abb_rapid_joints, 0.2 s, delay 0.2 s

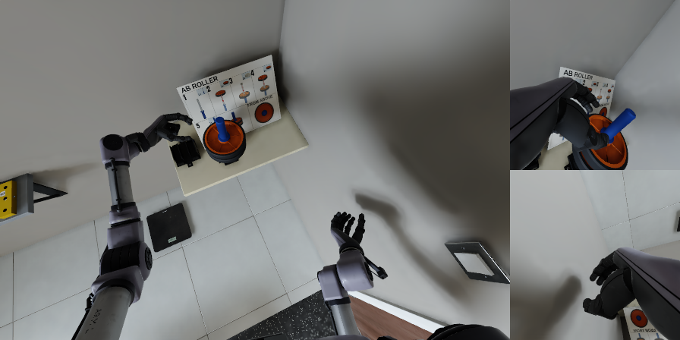R joints -45 -5 123 -38 -38 -115, 260 -372 165, 75 -65 -11, 7 24 -97, 34, tips 15 22 124, 23 71 125, 5 72 125, -13 72 121, -33 72 109. L joints 30 13 74 76 -67 11, 639 157 280, -9 -93 -36, -99 10 -1, 51, tips 15 -14 125, 24 -80 125, 5 -80 125, -11 -40 65, -27 -38 58. Torso joints 592. Base. Camera 216 -9 879, 37 -6 -93, -17 -99 0
T_ROB_R: MoveAbsJ [-45.4,-4.7,123.2,-37.7,-38.5,-114.9], vmax, fine, tool0;
T_ROB_R: g_MoveTo 34.3;
T_ROB_R: Set_thumb [15.3,22.3,123.9];
T_ROB_R: Set_index [22.7,71.4,125.3];
T_ROB_R: Set_middle [5.0,71.8,124.9];
T_ROB_R: Set_ring [-13.0,71.6,121.5];
T_ROB_R: Set_little [-33.3,71.8,109.3];
T_ROB_L: MoveAbsJ [30.4,13.0,74.0,76.3,-67.4,10.9], vmax, fine, tool0;
T_ROB_L: g_MoveTo 50.7;
T_ROB_L: Set_thumb [15.1,-14.3,124.6];
T_ROB_L: Set_index [23.5,-80.3,125.5];
T_ROB_L: Set_middle [5.0,-79.6,125.1];
T_ROB_L: Set_ring [-11.4,-40.3,64.7];
T_ROB_L: Set_little [-27.2,-38.2,57.9];
Set_torso [591.6];
Set_base [0.0,0.0,0.0];

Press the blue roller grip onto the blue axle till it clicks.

T_ROB_R: MoveAbsJ [-45.4,-4.8,123.2,-37.9,-38.5,-114.8], vmax, fine, tool0;
T_ROB_R: g_MoveTo 34.1;
T_ROB_R: Set_thumb [15.2,22.4,123.9];
T_ROB_R: Set_index [22.7,71.2,125.3];
T_ROB_R: Set_middle [5.0,71.7,124.9];
T_ROB_R: Set_ring [-13.5,72.5,121.4];
T_ROB_R: Set_little [-33.4,72.0,109.3];
T_ROB_L: MoveAbsJ [29.9,15.3,74.3,78.9,-67.9,10.5], vmax, fine, tool0;
T_ROB_L: g_MoveTo 50.4;
T_ROB_L: Set_thumb [14.9,-14.5,124.6];
T_ROB_L: Set_index [23.4,-79.6,125.5];
T_ROB_L: Set_middle [5.0,-80.0,125.5];
T_ROB_L: Set_ring [-11.4,-40.3,65.8];
T_ROB_L: Set_little [-27.4,-37.9,59.1];
Set_base [0.0,0.1,0.0];
